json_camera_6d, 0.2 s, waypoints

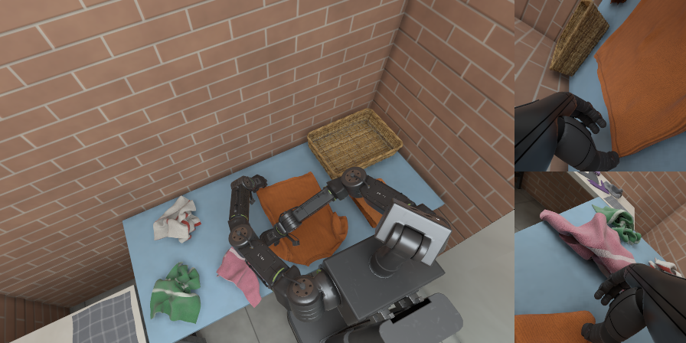R 59 330 1298, 8 52 85, -94 31 -11, 33, tips 13 16 104, 17 62 105, 3 62 105, -10 63 102, -23 64 92. L 10 84 1452, -4 37 93, -82 52 -24, 33, tips 13 -16 105, 18 -62 105, 3 -63 105, -11 -63 102, -24 -64 92. Base. Camera 1328, -7 -52 -85
{"right": {"position": [0.059, 0.330, 1.298], "rotation": [0.323, 0.792, -0.518, -0.943, 0.314, -0.108], "gripper": 0.033, "thumb": [0.013, 0.016, 0.104], "index": [0.017, 0.062, 0.105], "middle": [0.003, 0.062, 0.105], "ring": [-0.010, 0.063, 0.102], "little": [-0.023, 0.064, 0.092]}, "left": {"position": [0.010, 0.084, 1.452], "rotation": [0.574, 0.771, -0.277, -0.818, 0.522, -0.242], "gripper": 0.033, "thumb": [0.013, -0.016, 0.105], "index": [0.018, -0.062, 0.105], "middle": [0.003, -0.063, 0.105], "ring": [-0.011, -0.063, 0.102], "little": [-0.024, -0.064, 0.092]}, "base": [0.000, 0.000, 0.000]}

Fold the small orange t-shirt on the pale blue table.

{"right": {"position": [0.059, 0.335, 1.314], "rotation": [0.323, 0.793, -0.517, -0.942, 0.321, -0.098], "gripper": 0.034, "thumb": [0.013, 0.016, 0.104], "index": [0.017, 0.062, 0.105], "middle": [0.004, 0.062, 0.105], "ring": [-0.011, 0.063, 0.103], "little": [-0.023, 0.064, 0.092]}, "left": {"position": [0.011, 0.092, 1.467], "rotation": [0.580, 0.767, -0.274, -0.814, 0.542, -0.208], "gripper": 0.033, "thumb": [0.013, -0.016, 0.105], "index": [0.018, -0.063, 0.105], "middle": [0.003, -0.063, 0.105], "ring": [-0.011, -0.063, 0.102], "little": [-0.023, -0.064, 0.092]}, "base": [0.000, 0.000, 0.000]}
